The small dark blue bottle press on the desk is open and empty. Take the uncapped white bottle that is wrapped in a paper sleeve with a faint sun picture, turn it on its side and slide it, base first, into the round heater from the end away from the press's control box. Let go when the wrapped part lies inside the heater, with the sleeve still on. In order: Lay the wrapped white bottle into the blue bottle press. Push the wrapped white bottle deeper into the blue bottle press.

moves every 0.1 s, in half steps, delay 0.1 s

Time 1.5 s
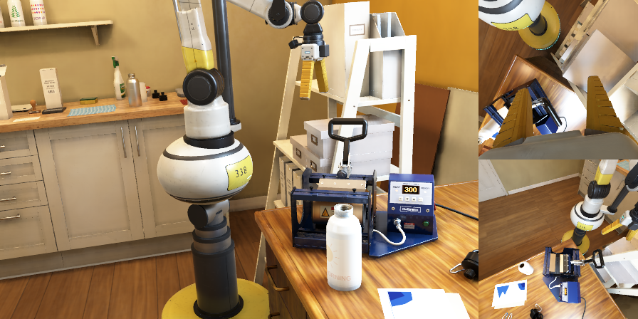C516 R556562624500600500558500582111e457456646

hold
R503496493502504501500
R509490482504508500500
R514484465509516500500
R518478449512522499500
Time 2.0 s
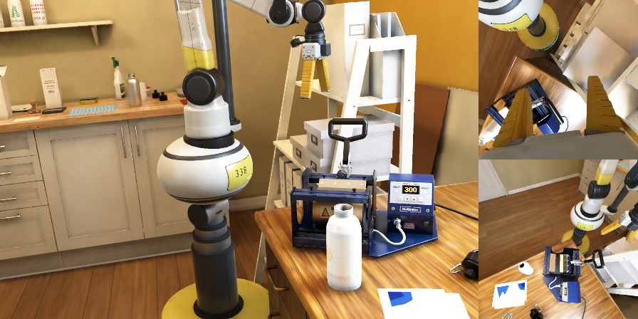C516 R558561621500600503562497578111e459456646

R518476433516528499500
R517476422519532498500
R512478413519536498500
R509482411519536498500
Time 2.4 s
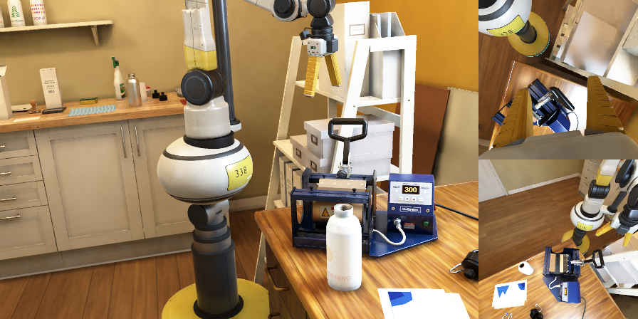C516 R561556605504599516578487561111e467456644

R504486411519534498500
R499490409519534498500
R495494407519534498500
R490498405519534498500
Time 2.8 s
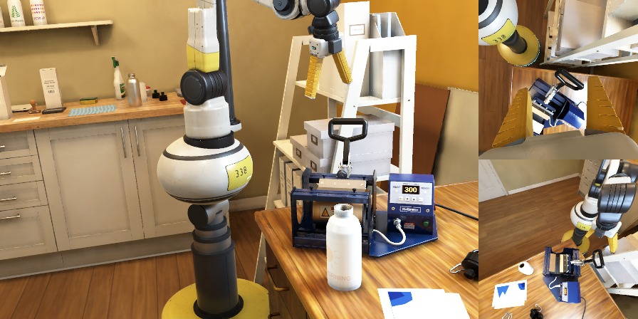C516 R561553587511595529590478538111e475457636

R486504403519534498500
R482506401521534497500
R479508404520532496500
R474512400520534496500
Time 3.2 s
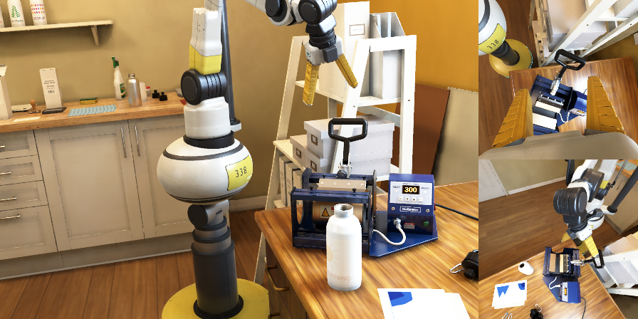C516 R557554567522589539595472512111e482459624

R473516399521534497500
R470518400521534497500
R469520401520532496500
R466522402520532496500
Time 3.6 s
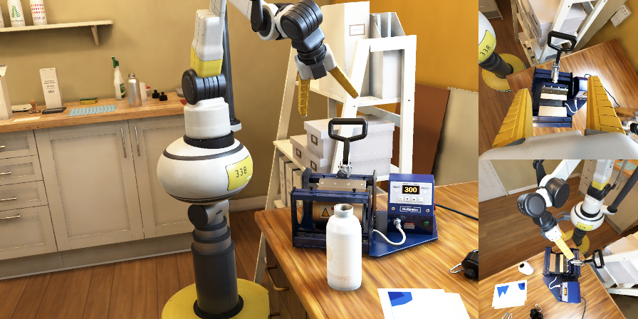C516 R551558546535582546594469484111e484465608

R464524403520532494500
R463526401523532493500
R460528402523532493500
R461530404523532493500
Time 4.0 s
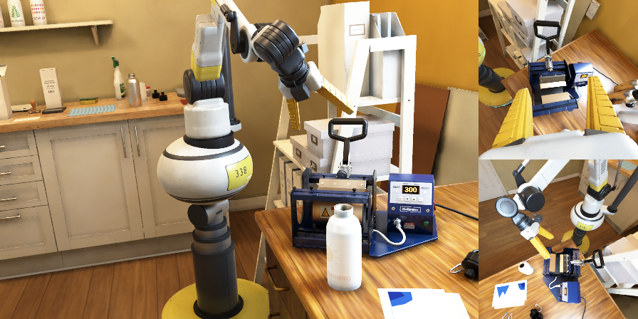C516 R543563525549572549586470458111e483474590

R461532409521532492500
R462534411522530491500
R462534416522530491500
R462534416523530489500
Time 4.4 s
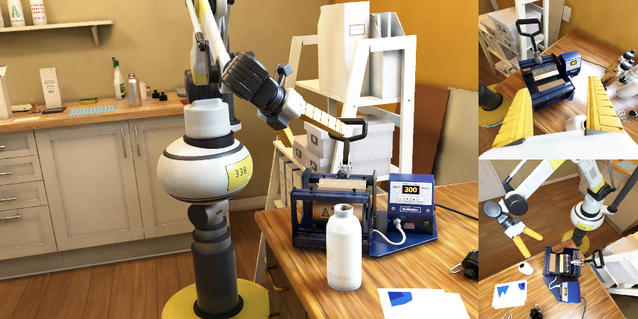C516 R535570507564560547572474436111e478487575

R464532421521530488500
R467534425522530486500
R470534428522530486500
R472534434524530487500
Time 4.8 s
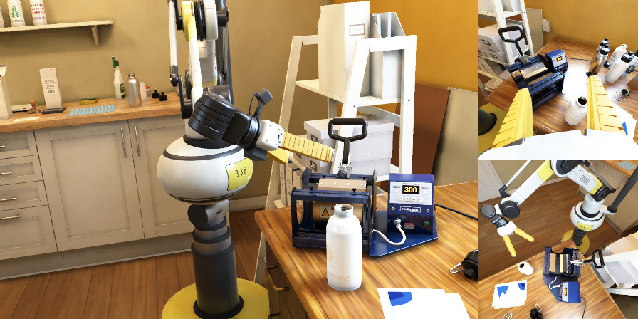C516 R528576491578546541554480418111e471502563

R476532442523530484500
R482532449521530483500
R485530457522528482500
R489526466522526482500
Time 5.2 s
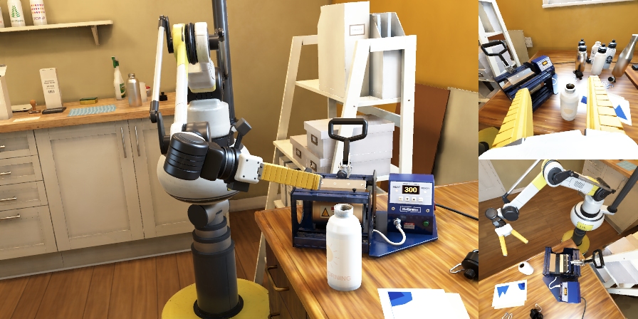C516 R524583480590531530535490407111e466515557

R497520474519524483500
R501516483516520485500
R504512491510516487500
R504510495507512490500
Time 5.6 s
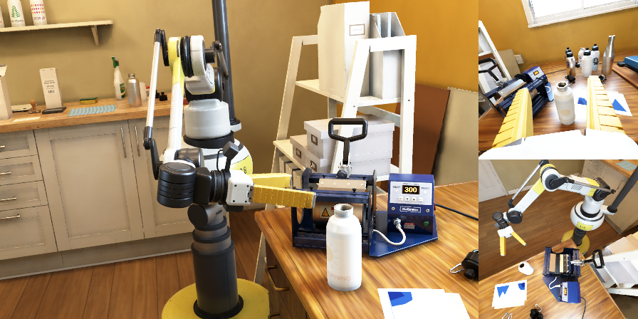C516 R523587476597517520520498402111e464520555

R503504499505508494500
R504502502
hold
R500500500500500500500
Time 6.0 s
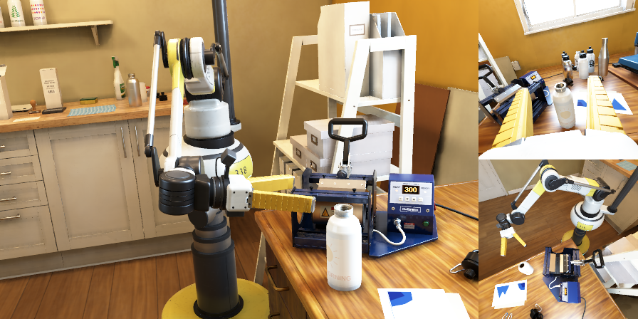C516 R524587476598514517517500401111e464521555

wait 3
R500506500
R500518500e500516500
R500532500e500530500
R500546500e501544498
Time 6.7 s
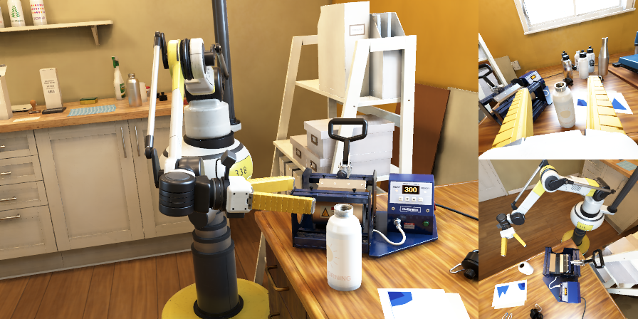C516 R524590476598514517517500401111e464524554

R500546500e500546500
R500546500e500546500
R500544500e500544500
R500546500e500546500
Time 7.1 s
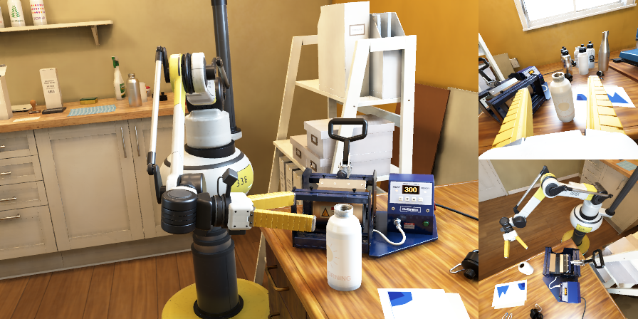C516 R524599476598514517517500401111e464533554

R500546500e500546500
R501544498e500544500
R500538500e500538500
R500536500e500536500
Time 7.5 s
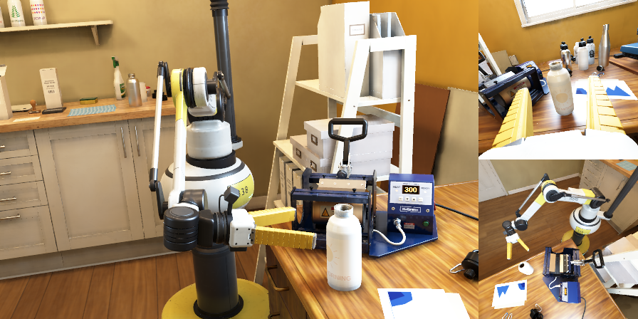C516 R524608476598514517517500401111e464542554

R500530500e501532503
R500516500e501520503
hold
hold
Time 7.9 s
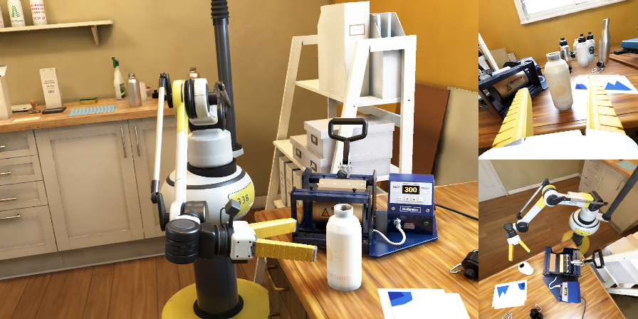C516 R524613476598514517517500401111e464547555

hold
hold
R516502503
R535504505
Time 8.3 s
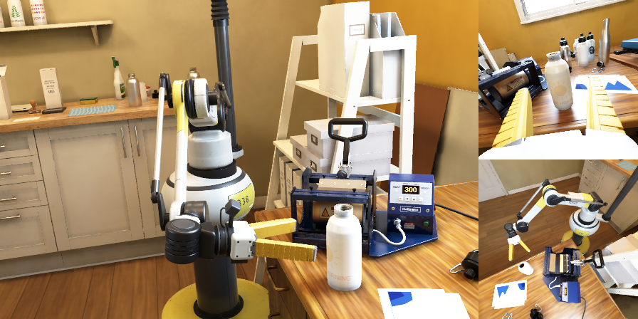C516 R524613476598514517517500401111e464547555

R559508510
R572510512
R574510513
R567508512500500500485
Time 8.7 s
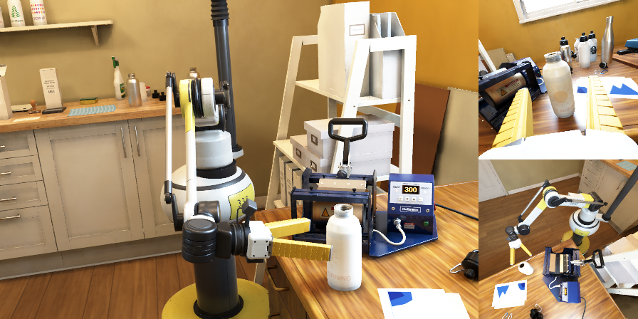C516 R536615478598514517517500401111e471547555

R551506509
R539506507500502500460
R522504504500500500460
R510502502500500500460
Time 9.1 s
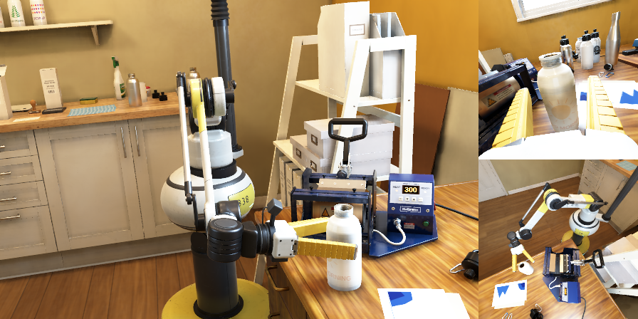C516 R546616480598514517517500401101e475547555

R503500499500500500460
R500500500500500500490
R500500500500500500490
R500500500500500500490
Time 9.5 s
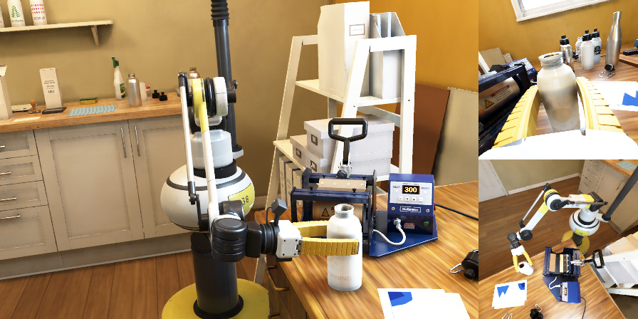C516 R547616480598514517517500401072e475547555

hold
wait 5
R500488500
R500476500
R499460502
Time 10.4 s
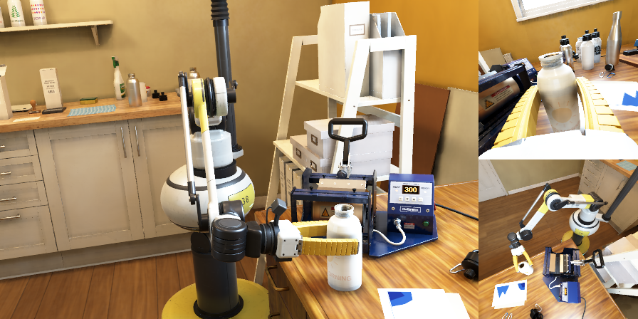C516 R547615480598514517517500401072e475545556

R500452500
R500452500
R500464500
R500478500
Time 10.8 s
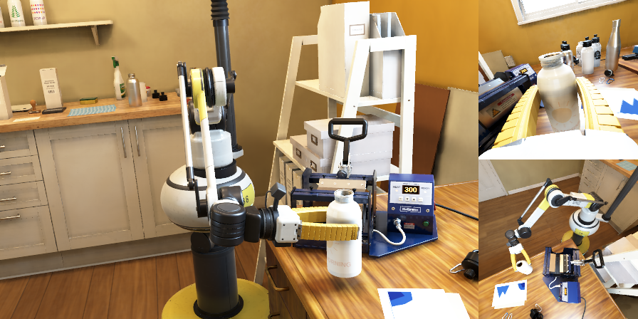C516 R547605480598514517517500401072e475539558

R500490500
hold
hold
hold
R484496506
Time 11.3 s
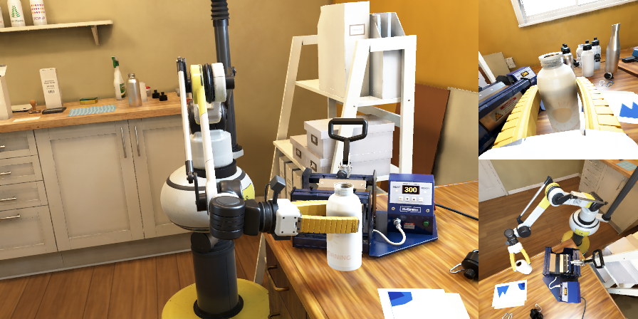C516 R547604480598514517517500401072e475538559

R467492513499500502500
R444488525491498505500
R435488531482494509500
R434490533473490511500
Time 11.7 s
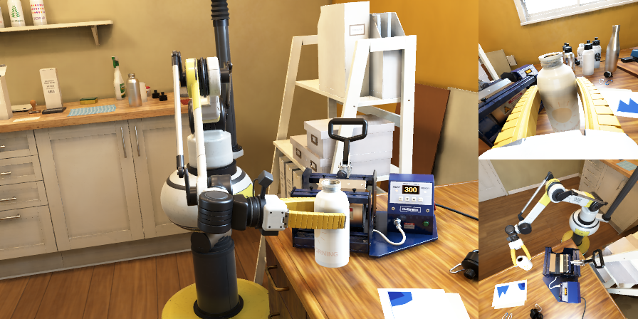C516 R535602485597519517519492402072e470531562

R442494530469486514500
R446498530466484515500
R451498530466484515500
R452500532466484515500
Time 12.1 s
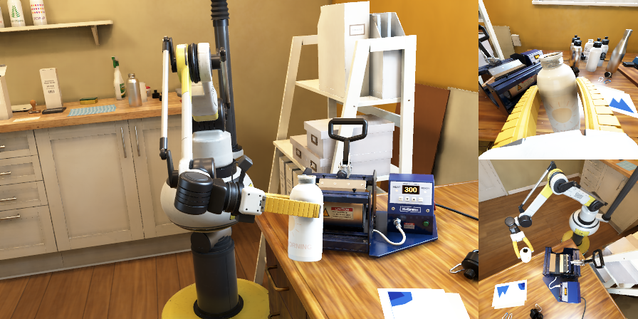C516 R526601491593532520529474408072e466523567

R454502532466482515500
R456504532467482513500
R458504533467480513500
R457506535469478514500
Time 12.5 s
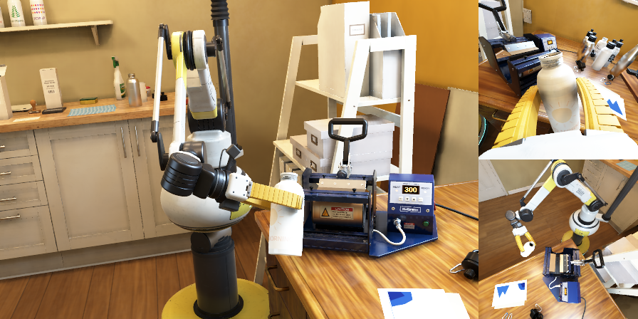C516 R515602498586547522545455423072e464515573

R458506533469478514500
R462506533471478515500
R463508536471476515500
R464508538471476515500
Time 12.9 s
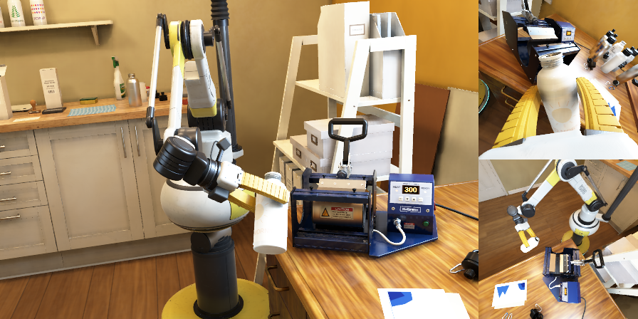C516 R507604506577560523560446442072e463508579

R465510537472476513500
R468510536472474513500
R470510537473472514500
R471510537475472515500
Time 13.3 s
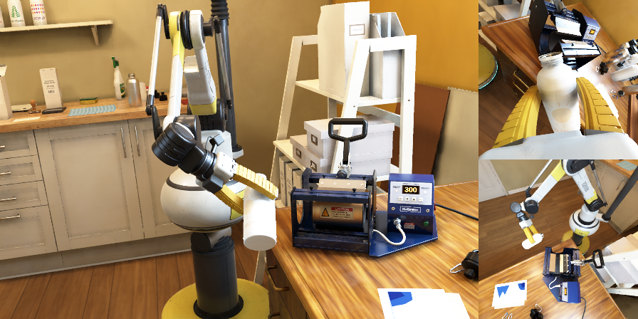C516 R502605512568570523572442462072e463502586

R471512537476472513500
R474512536476470513500
R477512535476470513500
R479512536476470513500
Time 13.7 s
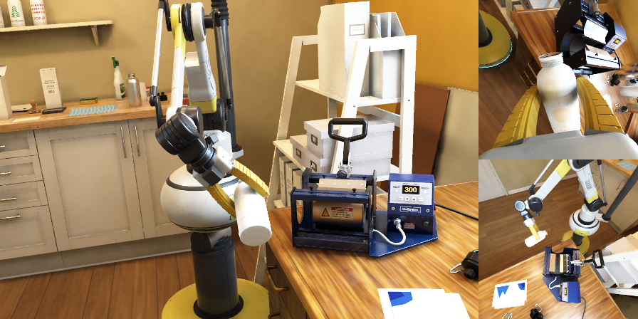C516 R496608520556579523583445488072e464497593

R480512537478470514500
R482512538480468515500
R485512537481468513500
R486512535481468513500
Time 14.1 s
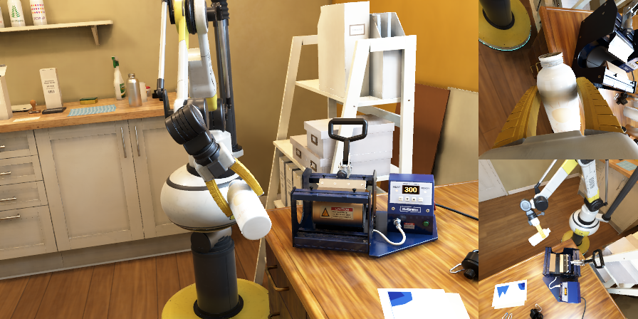C516 R492611529542588521587454519072e466493600

R487512536481468513500
R490512535482468514500
R493512534484466515500
R495512535484466515500
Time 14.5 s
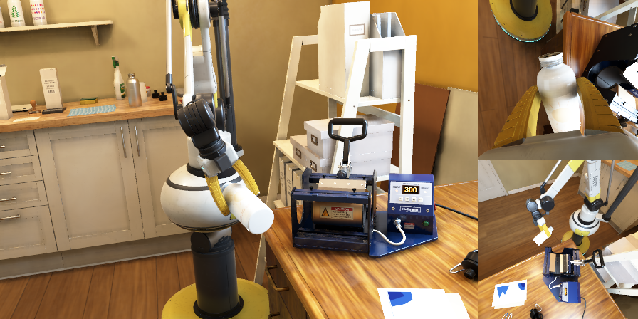C516 R490613535530594518584465541072e468490607

R496512536485466513500
R499510535487466514500
R502510534489466515500
R504510533489466515500
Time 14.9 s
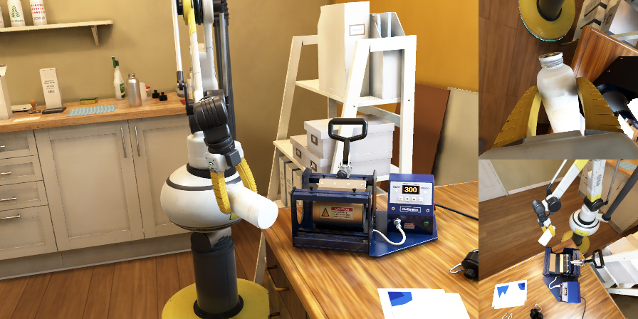C516 R490616542516598515574478564072e470487614

R507510532489464515500
R510508531491464515500
R512508532491464515500
R512508530491466514500
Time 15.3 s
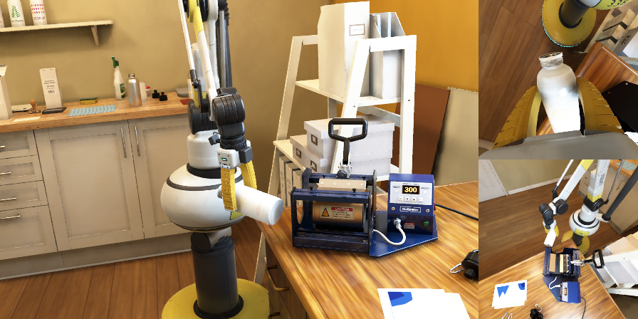C516 R492618549502599510556491582072e473486619

R514506527494470513500
R519506526497474512500
R520506527498476510500
R523504526497482507500
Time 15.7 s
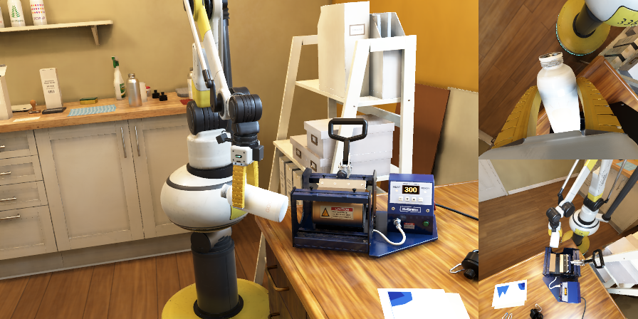C516 R495619554492599506539498592072e475485622

R523502522498490504500
R517502515
R509500509
R503500504
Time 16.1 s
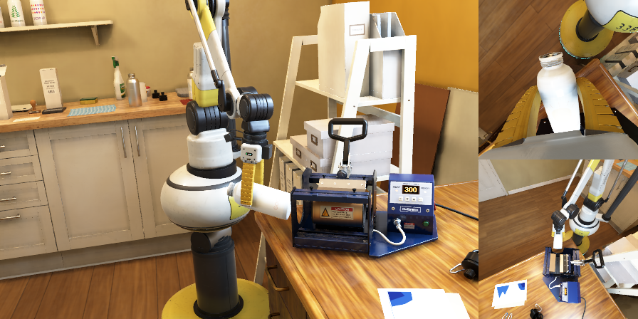C516 R499620558490599504535500594072e476485624

R500500500500500500500
hold
hold
R511498496
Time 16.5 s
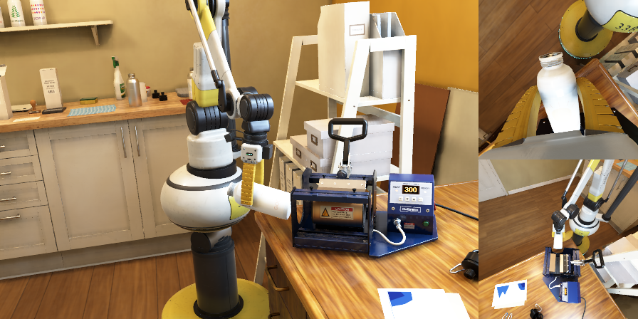C516 R499620558489599504535500594072e476485624

R523498493500498500500
R540498486
R551500482
R555500482
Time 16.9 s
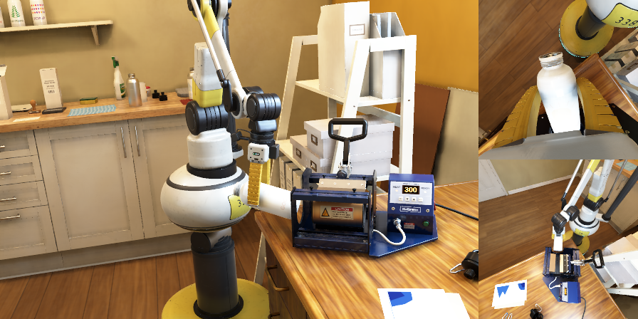C516 R506620555489599504534500594072e479486621

R551500482
R540498486
R529500489
R519498493
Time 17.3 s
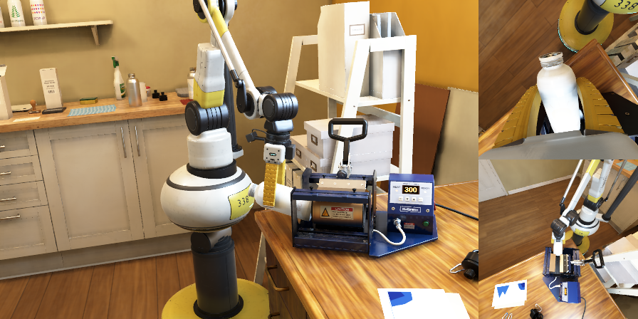C516 R515620552489599504534500594072e482487617

R511498494499500497500
R506498496498500495500
R503500499497500492500
R503508499494500484500
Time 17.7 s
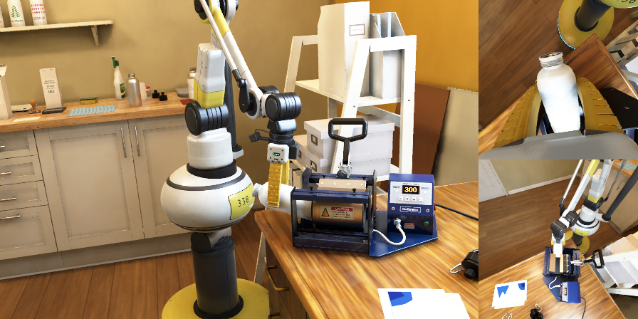C516 R517620551493600503534500594072e482487617

R503516499492500479500
R505520498491502476500
R508518497491502478500
R511514496492500483500
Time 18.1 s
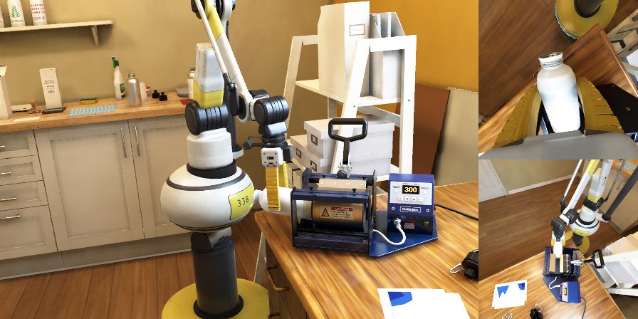C516 R518623551507600497535500594072e480487618

R511510496496500489500
R514508493499500493500
R519506493498500495500
R523504493
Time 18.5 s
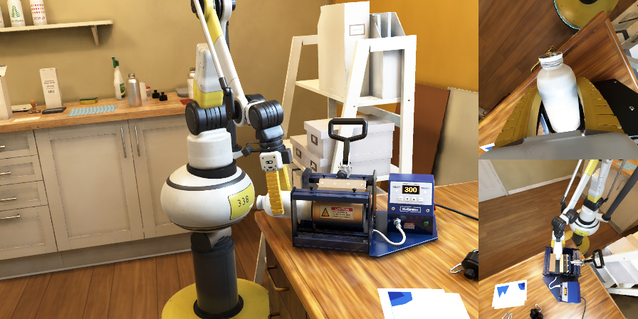C516 R521625550513599495535500594072e481487616

R524504491499500497500
R524502491
R521502492499500497500
R516500494
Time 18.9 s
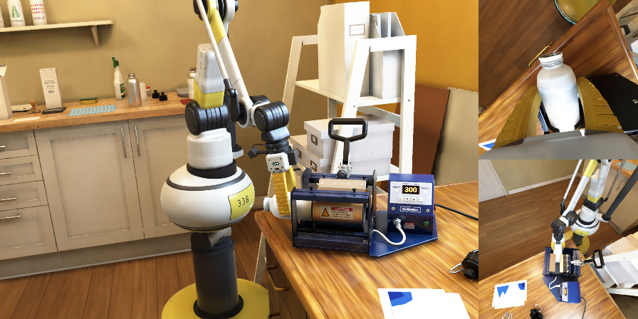C516 R526626548514599495535500594072e483488614

R509500495
hold
hold
hold
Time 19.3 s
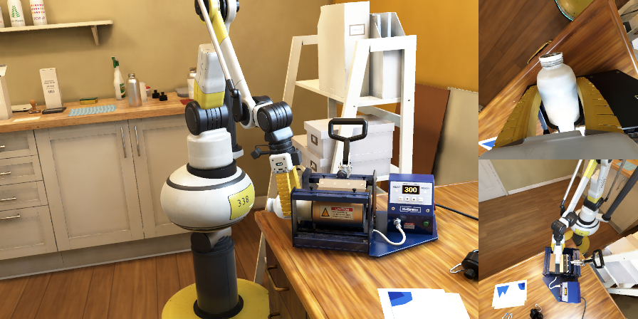C516 R527626548515599495535500594072e483489614

R500500500500500500517
hold
hold
hold
hold
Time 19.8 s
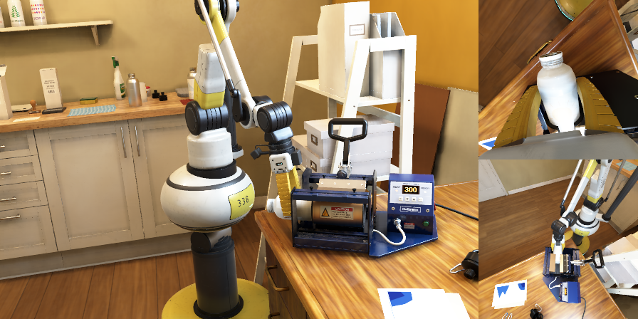C516 R527626548515599495535500594090e483489614

hold
R497500501
R487502505498500495500
R473504510496500489500
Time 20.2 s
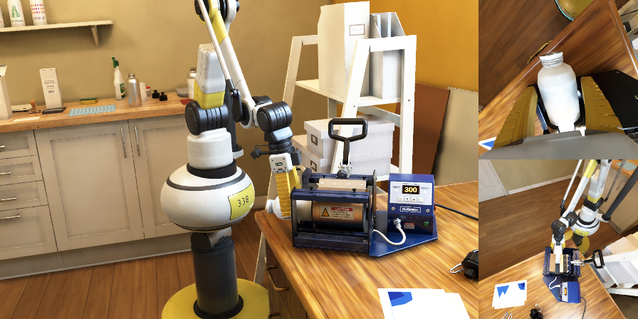C516 R526626548516599494535500594090e483488614

R457506515494500484500
R449508520492500479500
R446508521493500477500
R450508516492500479500
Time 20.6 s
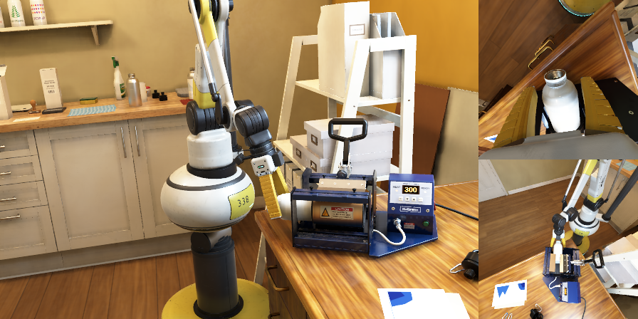C516 R516628552530595489535500594090e477487615

R461508513494502484500
R473504510496502489500
R484502506
R492502503
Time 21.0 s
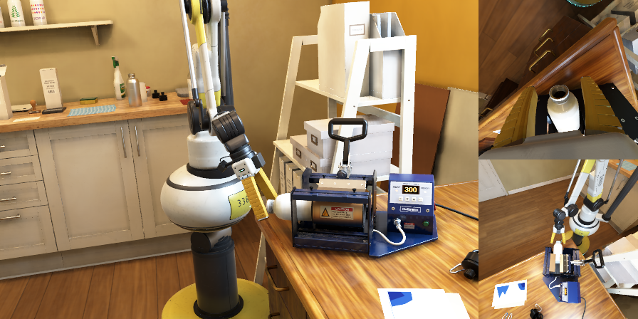C516 R510629554538591486535500593090e474487614

R497502501500500500500
hold
hold
hold
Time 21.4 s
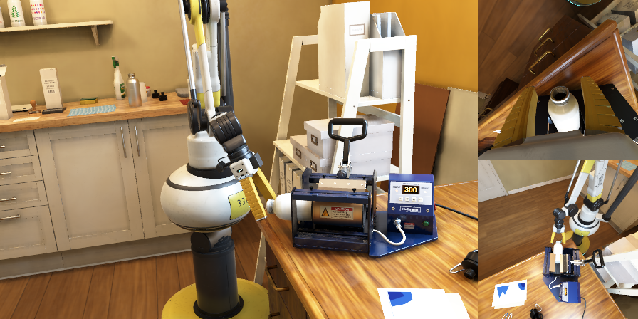C516 R509629554538591486535500594090e473487614

R500500500500500500460
R500500500500500500460
R500500500500500500460
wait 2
R500500500500500500460
R500500500500500500479
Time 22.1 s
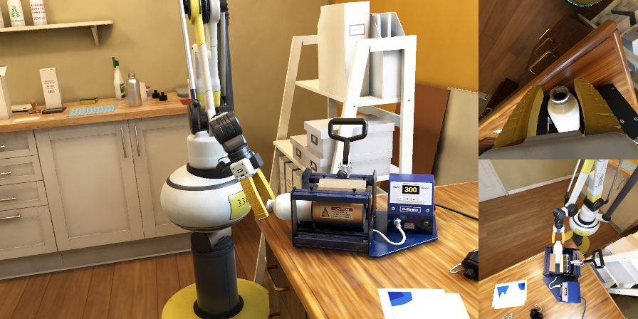C516 R509629554538591486535500594051e473487614

hold
hold
hold
hold
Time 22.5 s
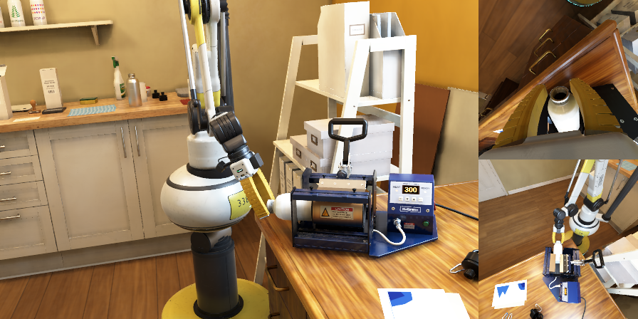C516 R509629554538591486535500594036e473487614

hold
R503496499
R511490496
R521488492
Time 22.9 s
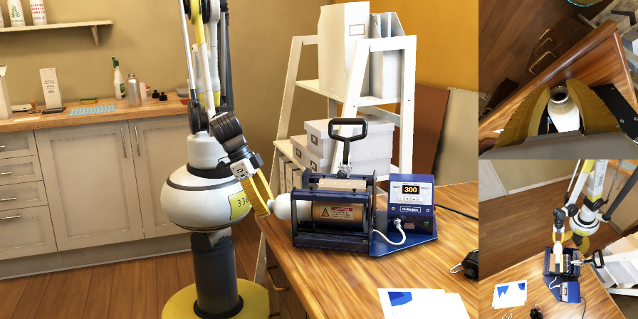C516 R510628554538591486535500593036e473487615

R535490488
R545496484
R551498482
R551500480
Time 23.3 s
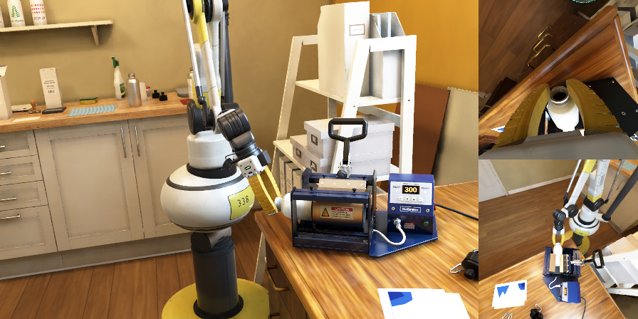C516 R517627551538592486536500593036e476487615

R549500481
R545500484
R537498487
R527498490
